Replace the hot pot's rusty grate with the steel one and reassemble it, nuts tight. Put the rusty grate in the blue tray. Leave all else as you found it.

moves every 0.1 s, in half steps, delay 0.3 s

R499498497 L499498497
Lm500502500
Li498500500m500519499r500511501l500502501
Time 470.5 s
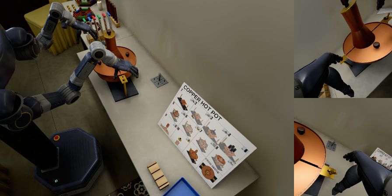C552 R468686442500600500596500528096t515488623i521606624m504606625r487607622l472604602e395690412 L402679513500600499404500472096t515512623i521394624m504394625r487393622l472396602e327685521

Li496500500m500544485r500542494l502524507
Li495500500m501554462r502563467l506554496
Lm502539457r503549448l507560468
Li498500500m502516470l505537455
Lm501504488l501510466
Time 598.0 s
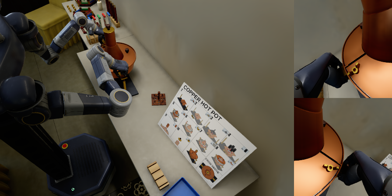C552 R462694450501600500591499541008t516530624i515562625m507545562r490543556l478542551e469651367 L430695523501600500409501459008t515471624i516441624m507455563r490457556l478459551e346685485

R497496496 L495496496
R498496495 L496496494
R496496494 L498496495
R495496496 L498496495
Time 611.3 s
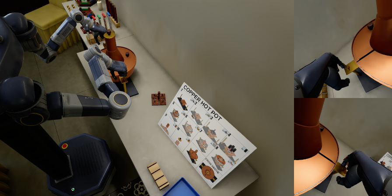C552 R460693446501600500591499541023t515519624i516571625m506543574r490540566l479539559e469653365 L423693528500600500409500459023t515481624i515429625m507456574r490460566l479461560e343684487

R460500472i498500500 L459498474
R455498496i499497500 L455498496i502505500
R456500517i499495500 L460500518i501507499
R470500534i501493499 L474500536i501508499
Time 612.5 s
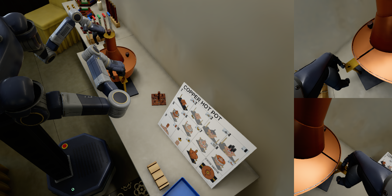C552 R458693448501600500591499541023t515519624i516570625m506543574r490540566l479539559e468652367 L422693529500600500409500459023t515481624i516430625m506456574r490460566l479461560e342684486

R476500457i499503500 L473498458i501499500
R461500475 L460498476
R454498494 L454498498i501505500
R458498518i500495499 L460498518i501506500
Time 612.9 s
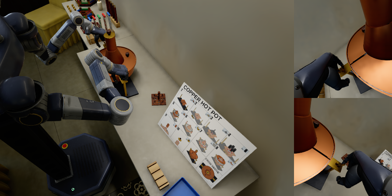C552 R461693440501600500591499541027t515519624i515578626m506543574r490540566l479539559e471653359 L424693521500600500409500459028t515481624i514420626m507456574r490460566l479461560e343685484

R468500534i500494499 L472500535i500507500
R488500543i501494499e492490540 L493500543i500506499
R510498545i501495500e497486530 L512498544
R530500530e503490508 L533500529
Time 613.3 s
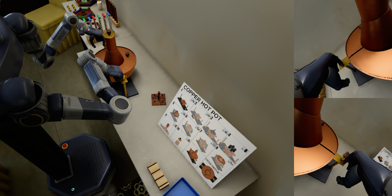C552 R453693440501600500591499541027t515519624i514579625m506543574r490540566l479539559e469655362 L416693522500600500409500460027t515481624i516423626m506456574r490460566l479461560e340688479

R541500511i501501501 L542502509
R535500492 L532500489i499496501
R519500480i500505501 L518498477i499494501
R506500483 L507498481i499494501
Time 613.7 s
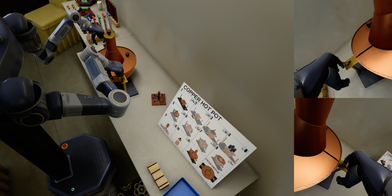C552 R456693447501600500591499541023t515519624i515570625m506543574r490540566l479539559e468653368 L419693530500600500409500459023t515482624i516430624m506456574r490460566l479461560e341684485

Ri499504500
Li500497500
Li500498500
Ri498503500
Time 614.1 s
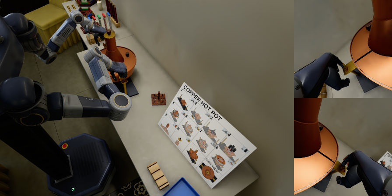C552 R460693445501600500591499541024t515519624i516573626m506543574r490540566l479539559e469653364 L423693527500600500409500459025t515481624i514425626m507456574r490460566l479461560e343685486

hold
R504498491 L502498492i501500500
R510498485i499503500 L507498486i501501500
R510500474 L509498473
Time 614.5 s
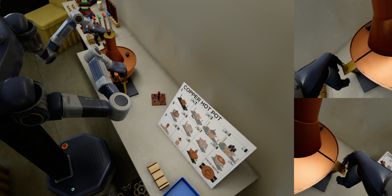C552 R459693445501600500591499541025t515519624i515574625m506543574r490540566l479539559e469653364 L423693527500600500409500459026t515481624i514423626m507456574r490460566l479461560e343685486

R504500464i499503500 L503498461i501501500e496506489
R490500462 L490498462
R473500469i499499500 L471498473i502504500
R460500485i499496500e497500512 L461498488
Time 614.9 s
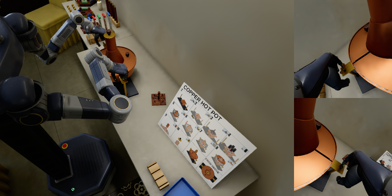C552 R461693442501600500591499541026t515519624i515578625m506543574r490540566l479539559e470653361 L424694524500600500409500459027t515481624i514422626m506456574r490460566l479461560e344685485

R457498506i500495500 L459498507i501506499
R465498521i501493499 L466500524i500507499
R477500533i502492499 L480500537
R494500539i502493499 L499498539
